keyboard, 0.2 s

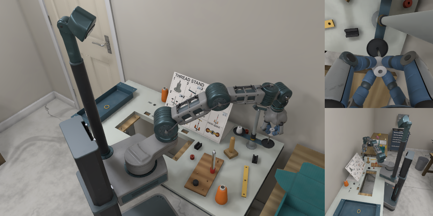R 488 1026 995, 7 99 9, 94 -9 32, 21, tips 0 -19 157, 21 0 157, 0 21 157, -19 0 157. Base. Camera 1206, -4 65 76, 100 7 0

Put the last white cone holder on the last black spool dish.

> d1 f9 w4 i1 j1 x15
